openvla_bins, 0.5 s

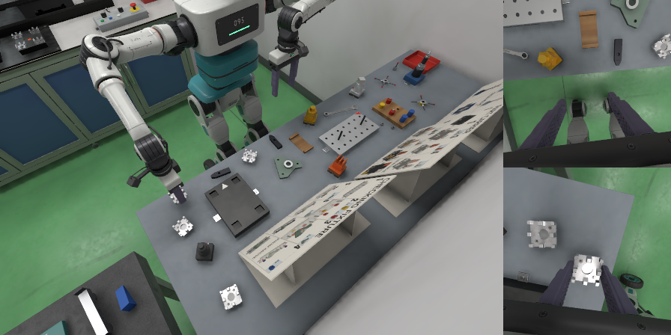R -260 94 852, 3 56 83, -65 -62 44, 50. L 126 -317 967, 3 55 83, -77 54 -34, 80. Base. Camera 1630, -2 -55 -83

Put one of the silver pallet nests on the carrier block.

205 109 113 128 135 139 80 129 128 128 128 128 128 159 128 128 128
